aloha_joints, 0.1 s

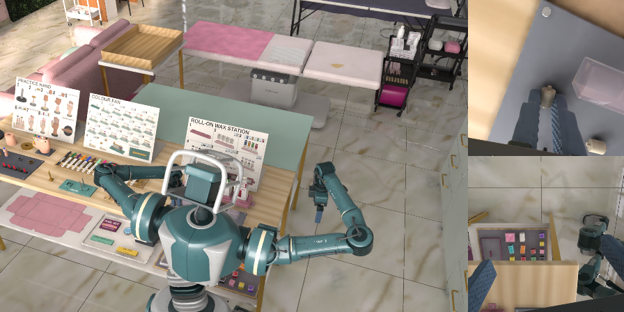R joints 142 72 -125 112 -71 99 -66, 377 -359 241, 0 -2 -100, -97 -23 0, 110. L joints 85 64 -102 115 -99 77 -117, 393 281 17, -1 0 -100, 19 -98 0, 13. Torso joints 346. Base. Camera -857 -374 1466, 74 23 -63, 32 -95 4
[1.488, 1.120, -1.777, 2.015, -1.723, 1.341, -2.036, 0.12, 2.475, 1.249, -2.176, 1.952, -1.246, 1.732, -1.159, 1.00, 0.346, 0.000, 0.000, 0.000]

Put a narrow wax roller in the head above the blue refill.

[1.500, 1.125, -1.768, 2.022, -1.711, 1.357, -2.037, 0.10, 2.475, 1.250, -2.176, 1.952, -1.246, 1.732, -1.159, 1.00, 0.346, 0.000, 0.000, 0.000]
